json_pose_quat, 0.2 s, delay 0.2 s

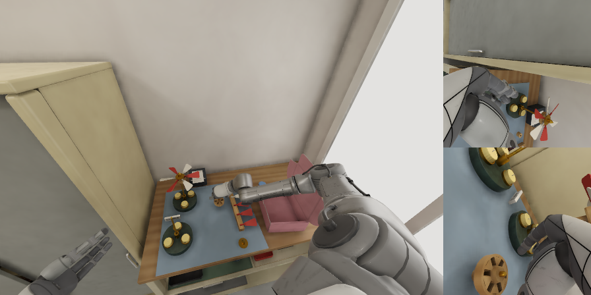R 605 -343 899, 44 -16 -88, 35 94 1, 52, tips 11 4 134, 16 98 135, 7 47 80, -11 43 71. L 466 113 1212, 54 -84 -1, -45 -30 84, 104, tips 9 10 133, 25 -112 135, 6 -113 135, -11 -113 131. Base. Camera 129 -50 1627, 69 -45 -56, -55 -84 0
{"right": {"position": [0.605, -0.343, 0.899], "rotation": [0.240, 0.176, 0.954, -0.039], "gripper": 0.052, "thumb": [0.011, 0.004, 0.134], "index": [0.016, 0.098, 0.135], "middle": [0.007, 0.047, 0.080], "ring": [-0.011, 0.043, 0.071]}, "left": {"position": [0.466, 0.113, 1.212], "rotation": [0.591, 0.712, -0.003, 0.380], "gripper": 0.104, "thumb": [0.009, 0.010, 0.133], "index": [0.025, -0.112, 0.135], "middle": [0.006, -0.113, 0.135], "ring": [-0.011, -0.113, 0.131]}, "base": [0.000, 0.000, 0.000]}

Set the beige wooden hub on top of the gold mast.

{"right": {"position": [0.604, -0.341, 0.894], "middle": [0.006, 0.047, 0.080]}}
